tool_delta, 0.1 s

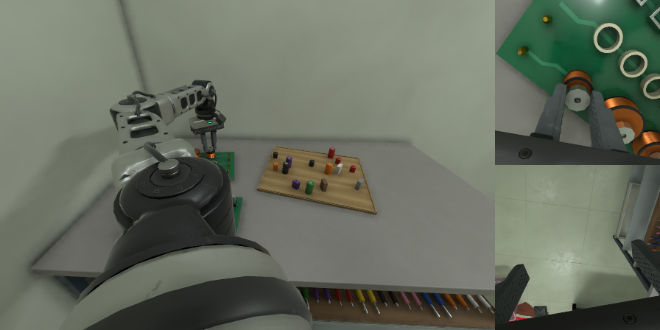R 358 33 -178, 0 100 0, -31 0 95, 110. L -145 351 657, 0 100 0, -84 0 -54, 25. Base. Head 72 33. Camera 407, 0 55 84, 100 0 0

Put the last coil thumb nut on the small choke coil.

R500500500 L501499500500500555475
